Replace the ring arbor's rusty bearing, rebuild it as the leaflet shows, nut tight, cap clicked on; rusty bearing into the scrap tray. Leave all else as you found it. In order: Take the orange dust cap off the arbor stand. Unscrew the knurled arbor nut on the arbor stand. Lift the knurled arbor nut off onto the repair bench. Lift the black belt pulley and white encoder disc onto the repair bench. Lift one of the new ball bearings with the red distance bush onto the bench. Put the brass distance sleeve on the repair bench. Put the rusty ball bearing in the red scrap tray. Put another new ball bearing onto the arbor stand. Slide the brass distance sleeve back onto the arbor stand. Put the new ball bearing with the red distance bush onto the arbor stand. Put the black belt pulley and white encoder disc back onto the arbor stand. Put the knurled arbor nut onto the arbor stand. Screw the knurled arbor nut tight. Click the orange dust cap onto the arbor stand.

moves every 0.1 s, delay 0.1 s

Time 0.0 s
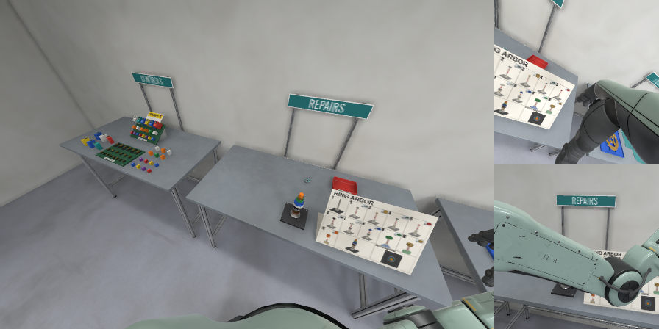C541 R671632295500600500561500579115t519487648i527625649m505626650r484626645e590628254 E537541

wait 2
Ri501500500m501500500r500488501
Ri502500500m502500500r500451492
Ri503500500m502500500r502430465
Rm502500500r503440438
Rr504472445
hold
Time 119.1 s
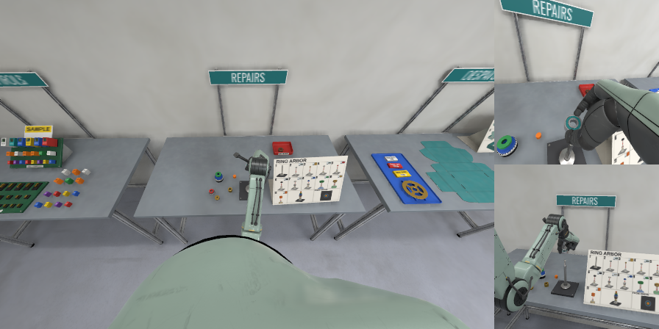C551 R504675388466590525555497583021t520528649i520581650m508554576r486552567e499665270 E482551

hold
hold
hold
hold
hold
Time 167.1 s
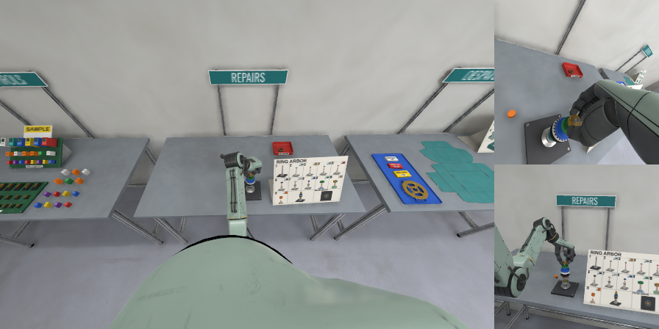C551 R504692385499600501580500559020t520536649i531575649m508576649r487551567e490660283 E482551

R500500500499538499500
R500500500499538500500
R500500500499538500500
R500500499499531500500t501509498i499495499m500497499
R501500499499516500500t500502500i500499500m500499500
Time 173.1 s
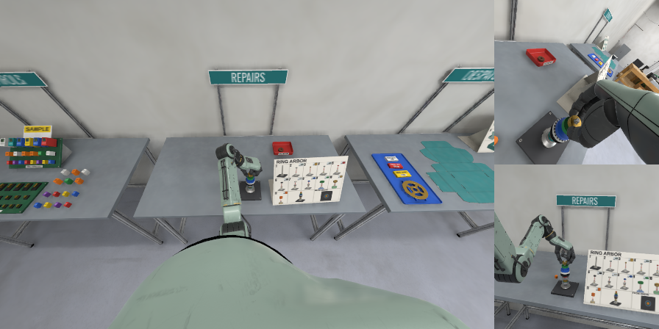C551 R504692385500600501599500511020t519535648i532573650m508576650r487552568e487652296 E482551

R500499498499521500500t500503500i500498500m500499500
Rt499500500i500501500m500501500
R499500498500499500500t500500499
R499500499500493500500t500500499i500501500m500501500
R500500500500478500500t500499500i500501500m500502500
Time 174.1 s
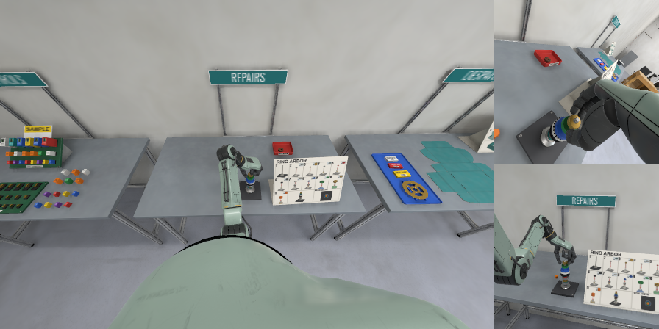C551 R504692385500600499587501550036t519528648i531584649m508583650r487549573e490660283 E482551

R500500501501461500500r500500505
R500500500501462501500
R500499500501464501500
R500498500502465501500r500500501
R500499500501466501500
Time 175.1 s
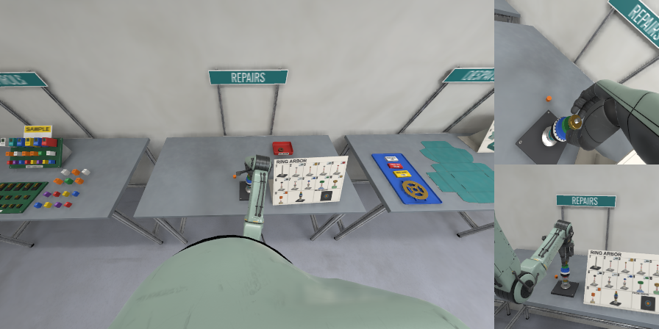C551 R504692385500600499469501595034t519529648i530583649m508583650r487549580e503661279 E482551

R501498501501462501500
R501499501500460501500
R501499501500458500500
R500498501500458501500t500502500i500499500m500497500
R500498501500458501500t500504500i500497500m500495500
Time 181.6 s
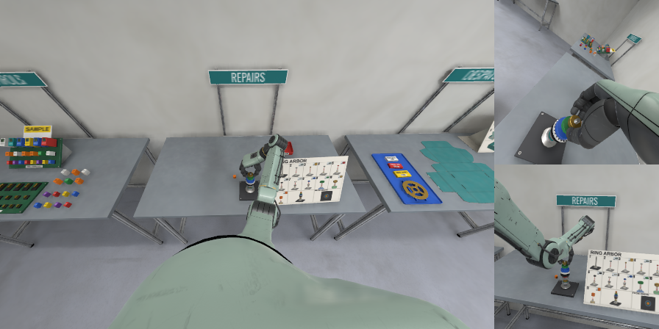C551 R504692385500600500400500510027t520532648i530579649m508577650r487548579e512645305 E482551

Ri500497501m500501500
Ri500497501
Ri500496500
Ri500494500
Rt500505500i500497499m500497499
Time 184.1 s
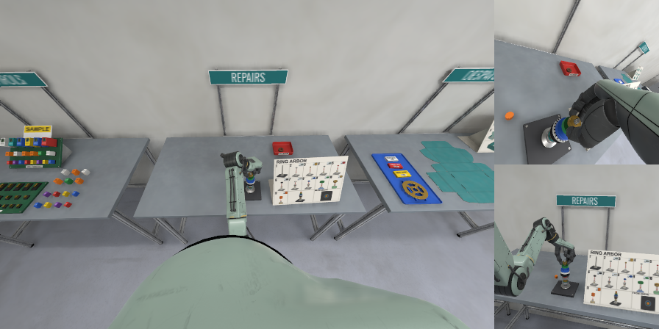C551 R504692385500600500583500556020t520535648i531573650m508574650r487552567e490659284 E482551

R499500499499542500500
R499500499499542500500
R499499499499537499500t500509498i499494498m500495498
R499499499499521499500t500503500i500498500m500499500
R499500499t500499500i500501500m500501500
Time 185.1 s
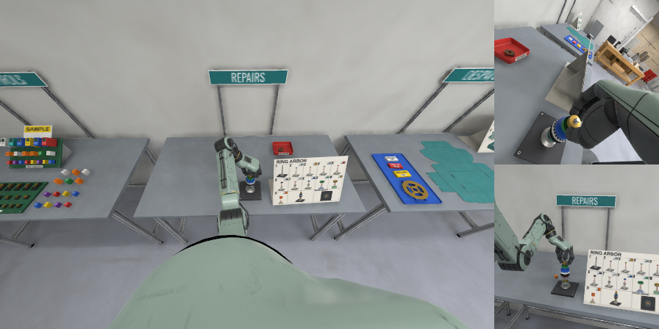C551 R504692385500600500600500505025t520532649i531576651m508577650r487552567e487654294 E482551

R500499499501458500500t499496500i499508499m500506500r500499506
R501500500501458500500t499499500i499505499r500499506
R501500500501460500500i500501500r500499507
R500500501501462501500t500501500
R500500500501463501500r500498505
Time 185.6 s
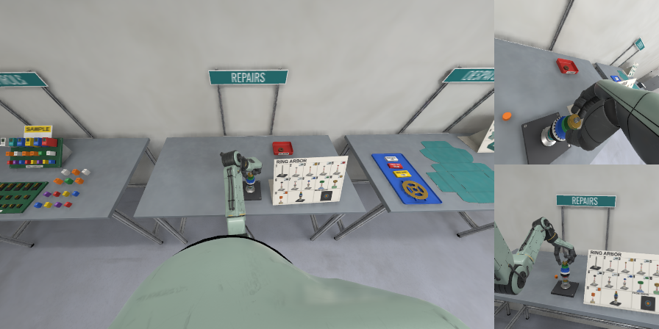C551 R504692385500600499568500574036t520529649i531584650m508583650r487550576e493662278 E482551

R501499500501464500500m500499500
R501499500501466500500
R500500500501466501500
R500499500500466501500
R501499501500467501500
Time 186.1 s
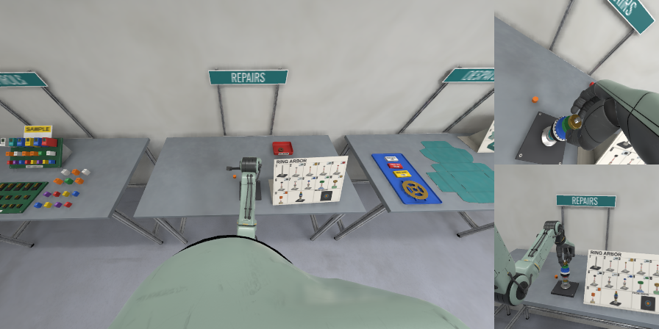C551 R504693385501600499507501600034t520529649i531583650m508582650r487548579e499663274 E482551

R501499501501466501500
R501500500500465501500
R501499500500463501500
R500499501500462501500
R500500501500461501500
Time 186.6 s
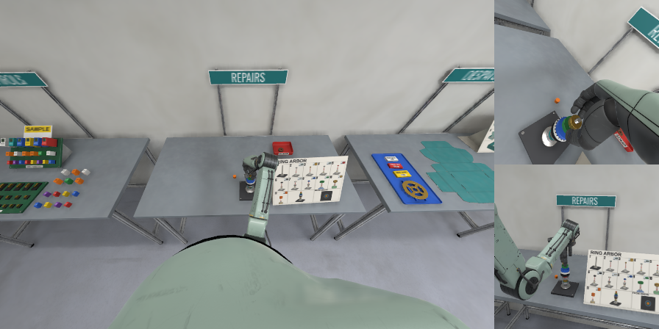C551 R504692385501600500443501582034t520529649i531583650m508582650r487548579e506659284 E482551

R501500501500459501500
R501499501499458501500t500503500i500497500m500497500
R501498500499458500500t500505500i500495500m500495500
R500498500500465500500m500495500
R499499500500481501500t500504500i500495500m500495500
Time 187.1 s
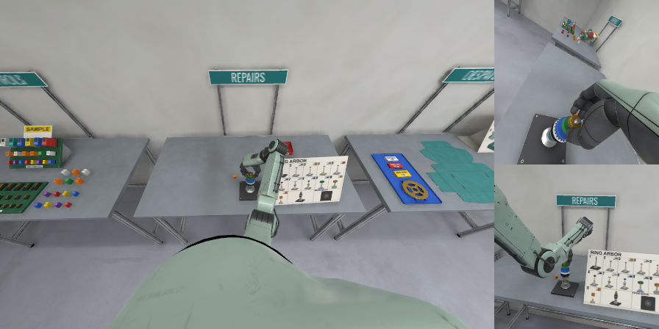C551 R504692385501600501401501515026t520533649i531579650m508578650r487548579e512646303 E482551

R500499500t500499500i500495500m500495500
Ri500495500m500495500
Ri500495500m501500500
Ri500495500
Rt500506499i499498499m500496498
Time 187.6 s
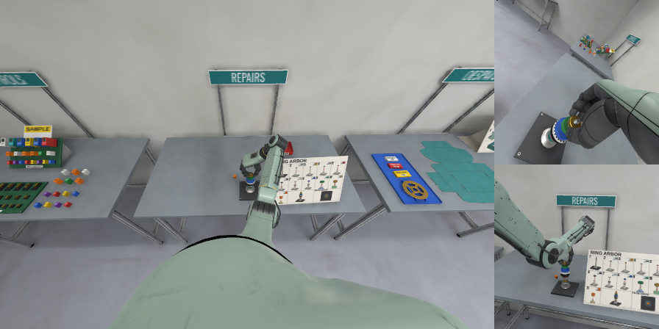C551 R504692385500600500400500510024t520532649i531573650m508575651r487548579e513645305 E482551

R501500500500507500500t500511498i499497498m499494498r500500497
R500500500500523500500t501512498i498496498m499493498r500500496
R500500500500536500500
R500500499500541500500t501511497i499493498m500493497r500500496
R500500499500542500500t501512497m500492497
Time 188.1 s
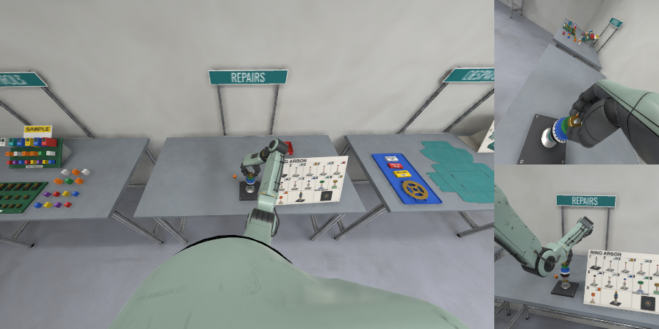C551 R504692385500600500412500547021t520534649i531574650m508575650r487548576e510654293 E482551

R500500500500540500500t501513496i499491497r500500497
R500500499500538499500t501514496m500491496r500501497
R500500499501537499500r500501497
R500499499501535499500i498492498r500501497
R500499499500534499500
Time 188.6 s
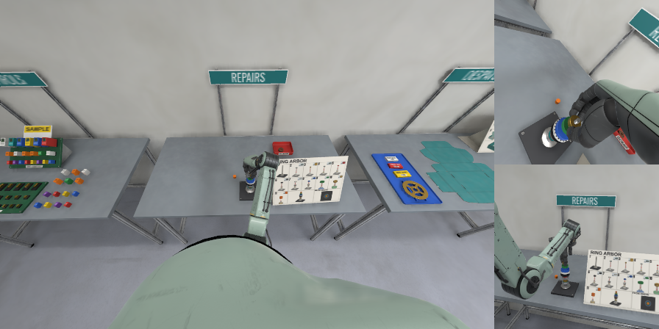C551 R504692385500600500473500596020t519535648i531573650m508575650r487549570e502662277 E482551

R500500499500534500500r500501498
R500499499500534500500
R500499499500533499500
R500500499500533499500r500502499
R500499499499534499500
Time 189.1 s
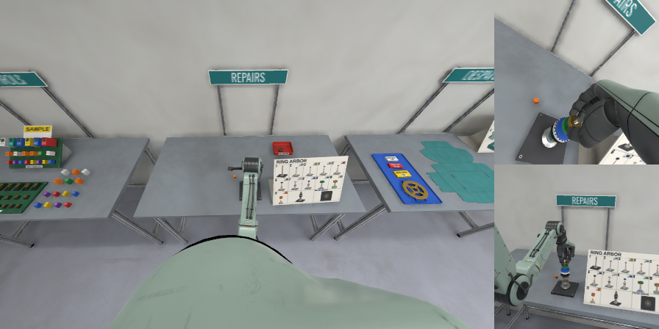C551 R504692385499600501536500593020t519535648i531573650m508575650r487551568e496664273 E482551

R500499499499535499500
R500500499499536499500
R500499499499537499500
R499499499499539499500
R499499499499541500500
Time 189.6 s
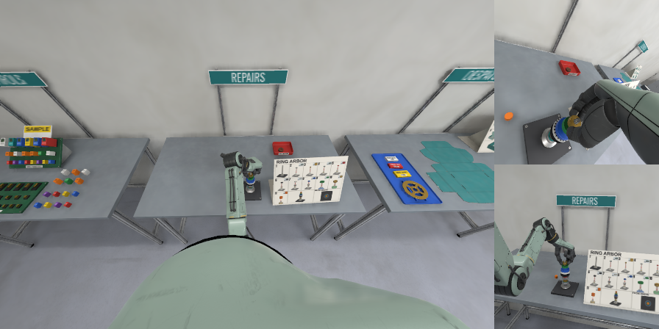C551 R504693385500600500584500554020t520535648i531573650m508575650r487552567e490659284 E482551

R499499499499542500500
R499499499499542500500
R499499499499536500500t500509498i499495498m500494498
R499499499499520500500t500502500i500499500m500499500
Rt500499500i500501500m500501500
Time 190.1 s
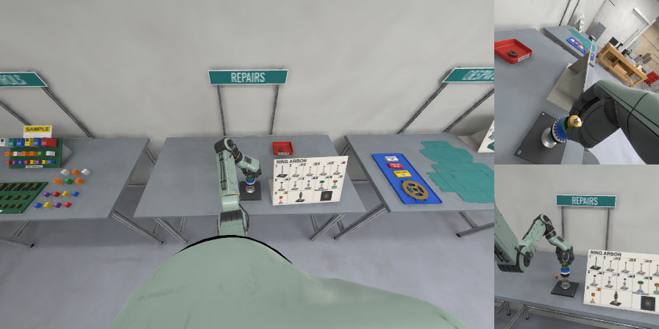C551 R504693385500600500599500485021t520535648i531574650m508575650r487552567e486649301 E482551

R499499499500498500500
R500500499500492500500t500499500i500501500
R500500499500477500500m500501500
R500501500500464500500t500496500i499503500m500504500
R499500500500459500500t500495499i499508499m500508499r500498504
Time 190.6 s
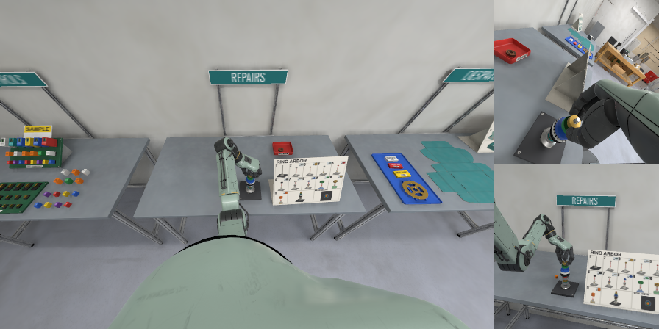C551 R504693385500600500600500507025t520532649i532576651m508577650r487552567e487654293 E482551

R500500499500458500500t500496500i499509499m500507499r500497507
R500500499500459501500i500504500m500503500r500497508
R500500500501460501500t500501500r500499507
R500500501501462501500r500499505
R501500500501464500500m500499500
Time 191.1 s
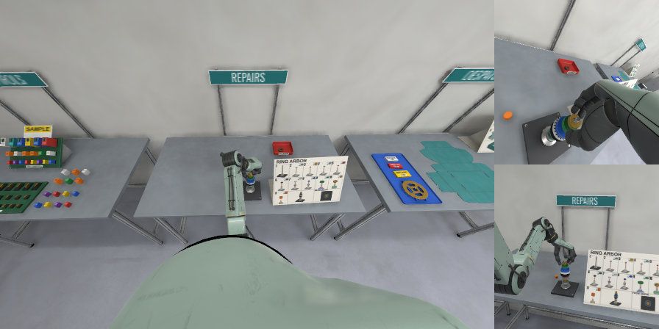C551 R504693385500600499566501575036t520529648i531583650m508583650r487549577e493662277 E482551

R501500500501466500500r500500502
R500500500501466501500
R500500500501466501500
R501500500500467501500
R501500501500467501500
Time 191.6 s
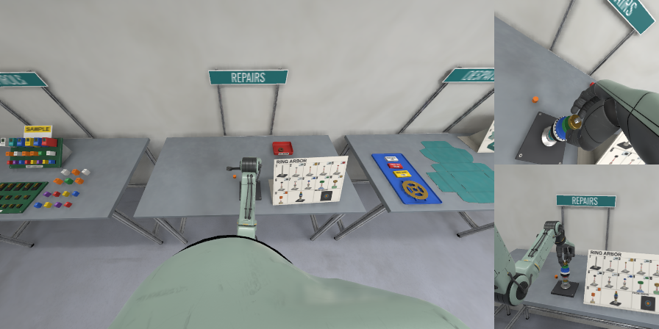C551 R504693385501600500507500600035t520529648i531583650m508583650r487549579e499663274 E482551

R500499501500466501500
R500499500500465501500
R500500500500463501500
R501500500500461501500
R501499501500460501500
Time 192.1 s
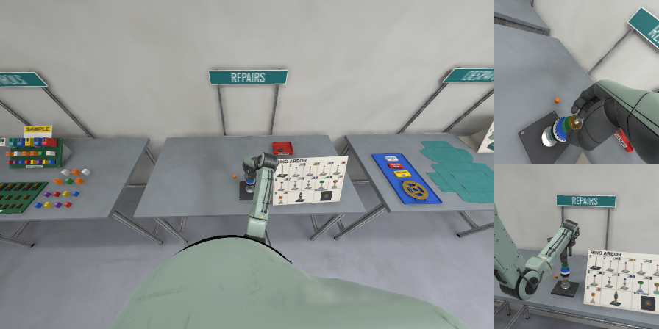C551 R504693385501600500437501578035t520529648i531583650m508583650r487549579e506659284 E482551

R501499501499460501500
R500499501499459501500t500501501i500496500m500497500
R500499500499458501500t500503501i500494500m500495500
R500499500499465501500t500504500i500494500m500495500
R500499500499481501500t500506500i500494500m500495500
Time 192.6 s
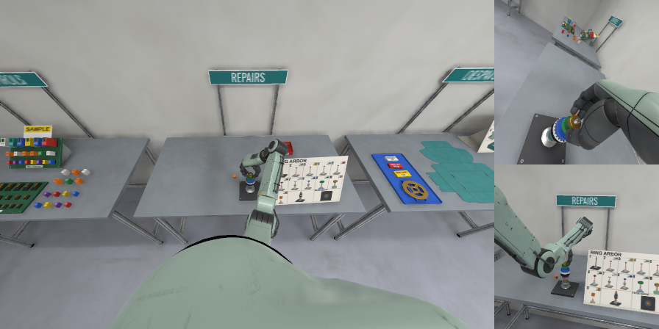C551 R504693385501600500402500520029t520531649i531579650m508579650r487549579e512646303 E482551

Rt500506500i500494500m500495500
Rt499500500i500494500m500495500
Rt500503499i500498499m500499499
Rt501509497i499496498m500496498r500500498
Rt502516496i499494498m499494497r500500496
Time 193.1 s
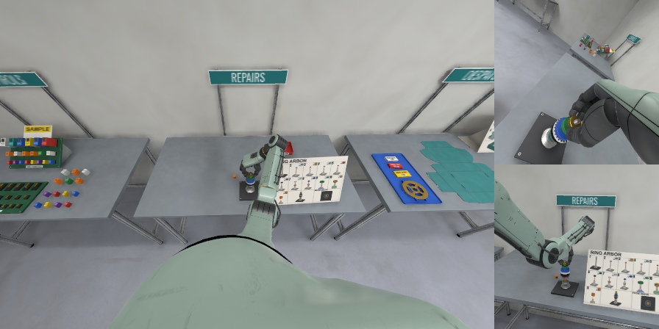C551 R504693385500600500400500510022t519533649i531573650m508576650r487549579e513645305 E482551

R500499500500507500500t502517496i499493498m499493497
R500499500500523500500i499492498m499492497r500500496
R500499500501536500500t501514497m500493498r500500497
R499499500501541499500t501511497i498494498m500495498r500500497
R499499500500542500500t501513497i498493498m500494498r500501497
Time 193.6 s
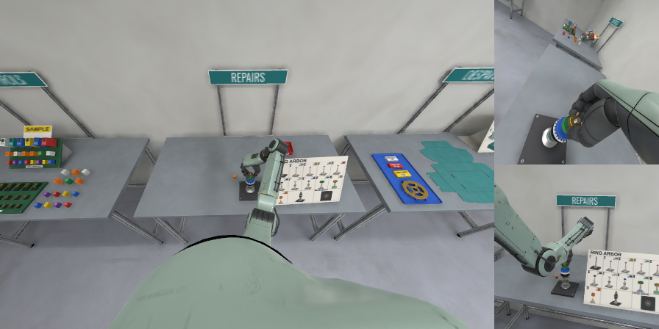C551 R504693385500600500412500547020t519535649i532573650m508575650r487549574e510654292 E482551

R500500500500540500500t502515496i498492497m500493497r500501497
R500499500501538500500r500501497
R500499499501537499500r500501497
R500499499500535499500
R500499500500534499500
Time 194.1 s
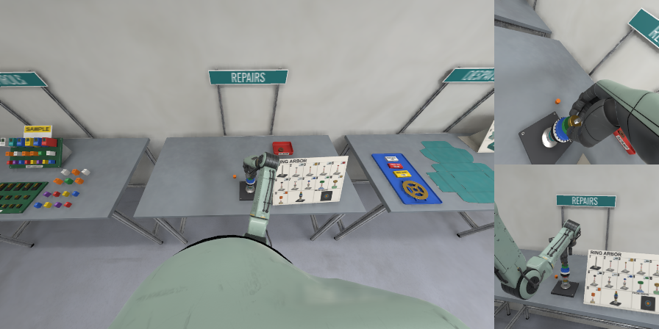C551 R504693385500600499473501596020t519535649i531574650m508575650r487550569e502662277 E482551

R500499500500534499500t502515496m500492497r499501499
R500499499500534499500
R500499499501533499500
R500499499500533500500
R500499499500534500500
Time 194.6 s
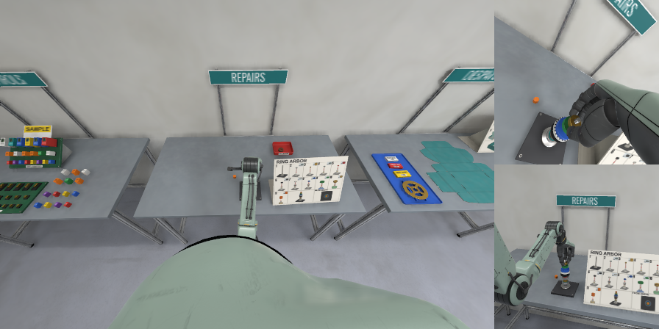C551 R504693385499600500536500593020t519536649i531574650m508575650r486551568e496664274 E482551

R500499499500535499500
R500499499499535499500
R500499499499537500500
R500499499499540500500
R500499499499541500500
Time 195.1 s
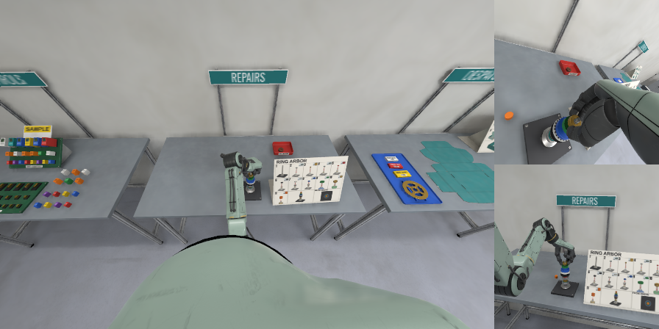C551 R504693385499600500588500547020t520536649i531574650m508575650r486551568e490659284 E482551

R500499499499541499500
R500499499499542499500
R500498499500537500500t501510497i499494498m500495498
R500499499500520500500t500502500i500499500m500499500
Rt500499500i500501500m500501500
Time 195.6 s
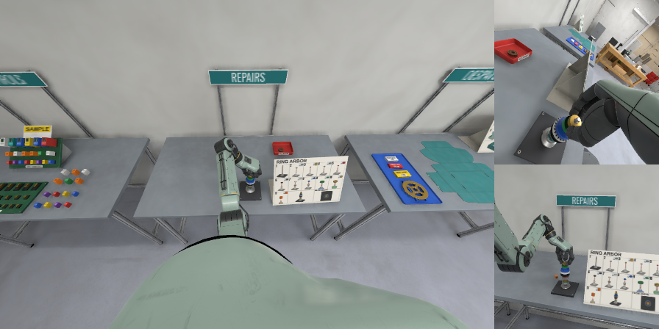C551 R504693385500600500599500485021t520535649i531574650m508575650r486551568e486649301 E482551

R499499499499499500500
R499500499500492500500i500501500m500501500
R500500500500477501500t500500499i500501500m500502500
R500500500500464501500t500496500i500503500m500504500
R500500499500459500500t499493500i499508500m500507500r500498504
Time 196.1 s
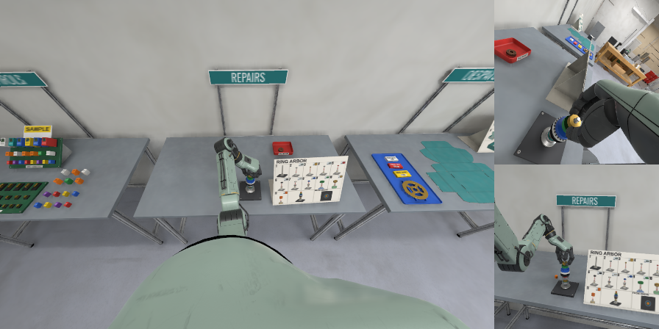C551 R504693385499600499599501515026t520533649i532577650m508578650r486551568e487654293 E482551

R500500499501458500500t499495500i499507499r501497507
R500500500501459500500t499499500i499503500m500503500r501497508
R501500500501460500500r501499507
R500500501501463500500i500499500m500499500r500500505
R500500500501465501500t500501500
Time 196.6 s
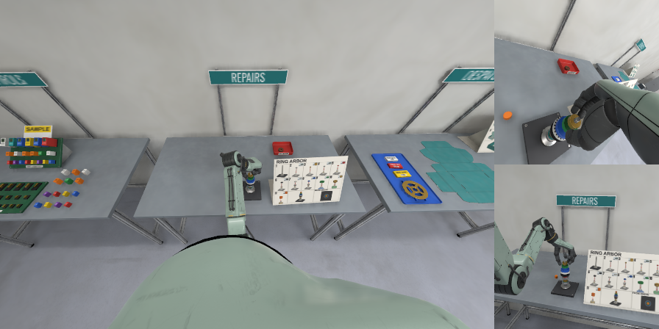C551 R504693385501600499561500579035t519529649i530583650m508583650r487548578e493662277 E482551

R500500500501465501500r500500502
R501500500501466501500
R501500500500467501500
R500500500500467501500
R500500501501467501500
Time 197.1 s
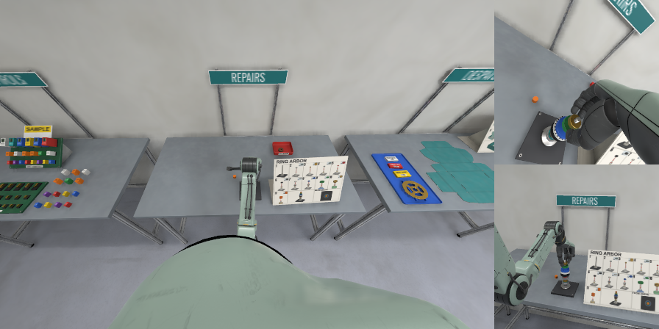C551 R504693385501600499508501600034t519529649i531583650m508583650r487548580e499663274 E482551

R500500501500466501500
R500499500500466501500
R501499500500465501500
R501500500499463501500
R500500501499460501500
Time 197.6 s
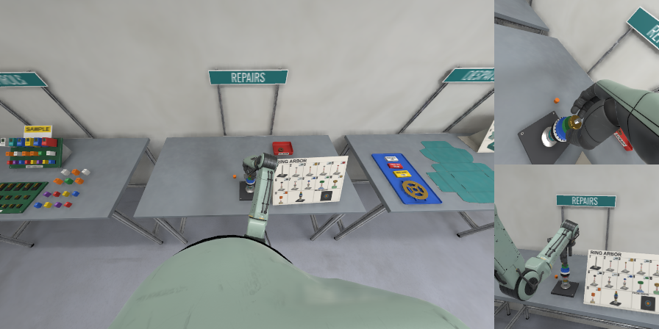C551 R504693385501600500445500583034t519529649i531583650m508583650r487548580e506659284 E482551

R500500501499459501500
R500499501499459501500t500503500i500498500m500497500
R501499500499459501500t500505500i500495500m500494500
R500499500499463501500t500505500
R500499500499479501500t500505500i500495500m500494500
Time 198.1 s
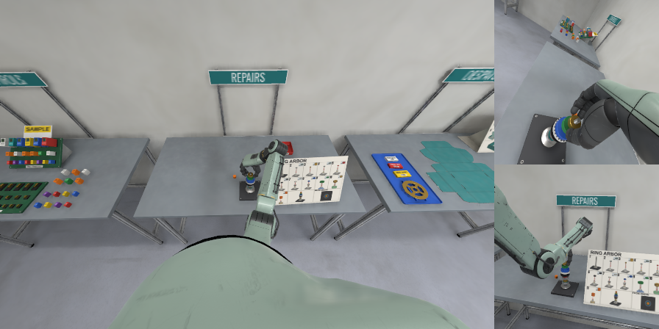C551 R504693385501600500402500521027t520533649i531580650m508579650r487548580e512646303 E482551

Rt500499500i500495500m500494500
Rt500499500i500495500m500497500
R499499499500500500500i500494500m500500499
Rt500507498i500499499m500497498
Rt501513497i499498499m500494498r500500497
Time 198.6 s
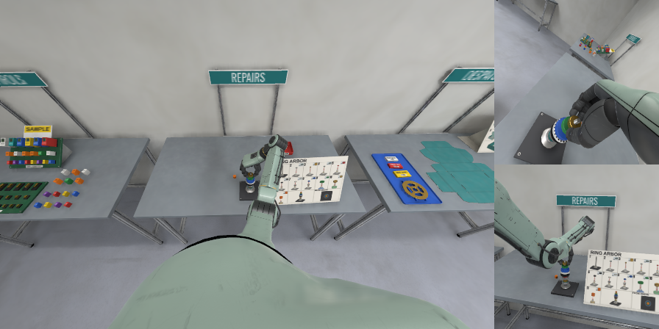C551 R504693385500600500400500510024t519532649i531573650m508575650r487548580e513645305 E482551

Rt501514497i499498499m500493498r500500496
R500499500500501500500i499496499
R500500500500513500500r500500496
R500500500500530499500t501511497
R500500499500540499500t501512497r500500497
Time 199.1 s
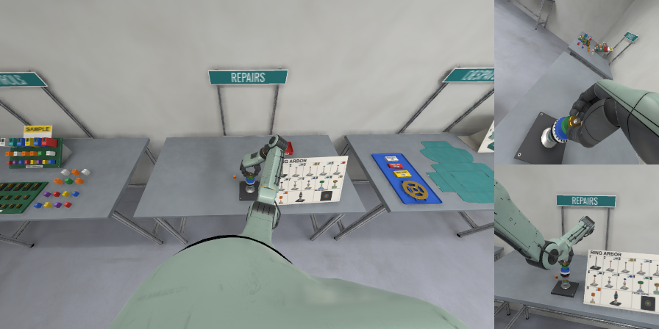C551 R504693385500600500403500524021t520535649i531574650m509575650r487548575e512649299 E482551

R500500499500542500500t501513497i499495498m499492497r500501497
R500500499500541500500t502515496i499494498m499491497r500501497
R500500499501539500500m499490496r500501497
R500500499501538500500t502515496r500501497
R500499499500537499500i499493498
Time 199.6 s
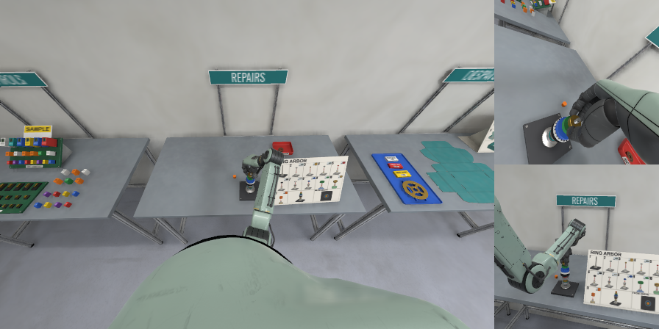C551 R504693385500600500446500584020t519535649i531574650m508575650r487549570e505660281 E482551

R500499500500535499500r500501498
R500499500501534499500
R500499499501534499500r499502499
R500499499500534499500
R500499499500534500500
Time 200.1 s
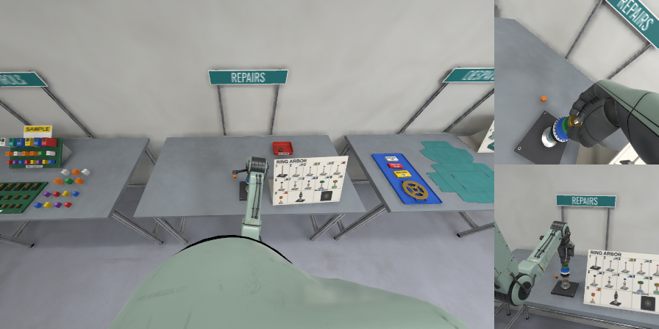C551 R504693385500600500510500600020t520535649i531574650m508575650r486551567e498664273 E482551

R500499499500534499500
R500499499500534499500
R500499499500535499500
R500499499499537499500
R499499500499538500500
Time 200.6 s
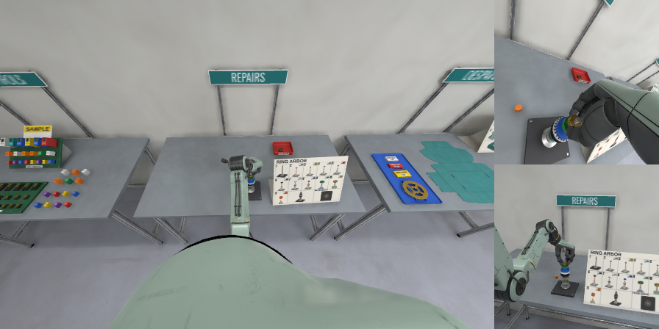C551 R504693385500600501569500572020t520535649i531575650m508575650r486552567e492661279 E482551

R500499500499540500500
R500499499499541500500
R499499499499542499500
R499499500499542499500t500514496m500492497
R500499499499530500500t500507499i499497499m500496499
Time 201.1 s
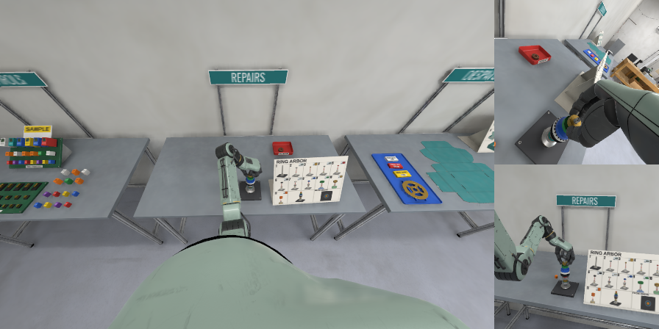C551 R504693385500600500600500503020t520535649i531574650m508574650r486552567e486651298 E482551

R500499499500513500500t501500500i500501500m500499500
R500499499500502500500t500499500m500501500
R499499499500497500500i500501500
R500500500500486500500t500500499i500501500m500501500
R500501500500471500500t500499500i500501500m500502500
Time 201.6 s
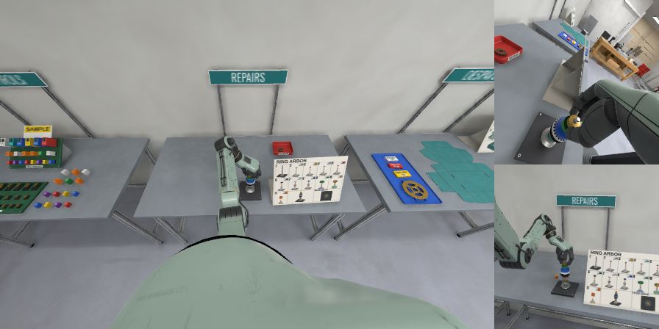C551 R504693385500600500600500492024t520533649i531577650m508576651r486552567e486650299 E482551

R500500500500461501500t500495500i500506500m500506500r500499501
R500500499500458500500t499494500m500508499r500498506
R500500499501459500500t499496500m500506499r501497508
R500500500501460500500t499500500m500502500r501497508
R500500501501461500500m500499500r500499506
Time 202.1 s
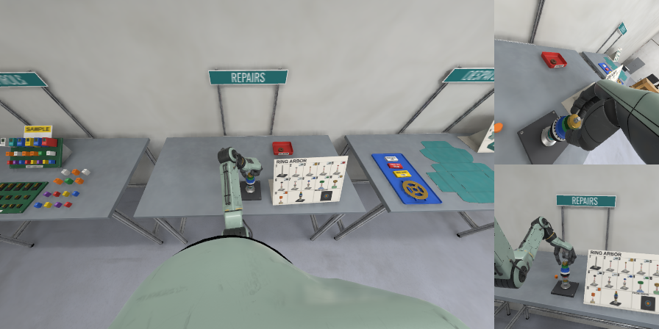C551 R504693385500600499582500557036t520528649i531582650m508584650r486549574e491661281 E482551

R501500500501463501500r500500504
R501500500500465501500r500500503
R500500500501466501500
R500500500501467501500
R501500500500467501500
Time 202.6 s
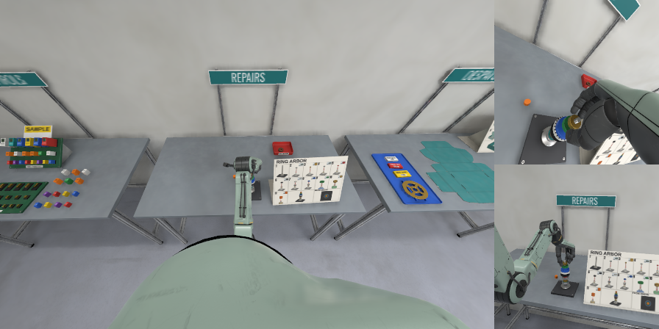C551 R504693385500600499527500596035t519529649i531583650m508583650r487548579e497664274 E482551

R501500501500467501500
R500500501501466501500
R500500500500466501500
R501499500500466501500
R501499501500464501500
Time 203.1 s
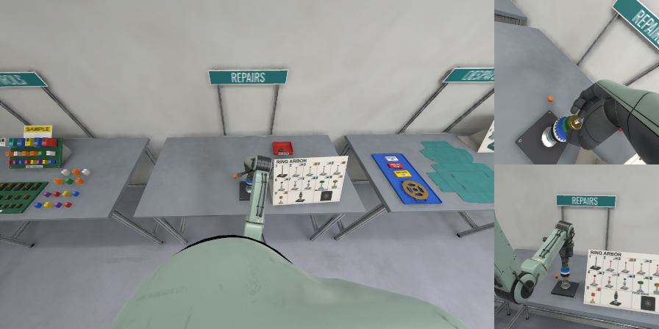C551 R504693385501600500465501593035t519529649i531583650m508583650r487548580e503661279 E482551

R501500500500462501500
R500500500499460501500
R500500501499459501500i500499500
R500499501499458501500t500504500i500495500m500496500
R501499500499458501500t500505500i500494500m500495500
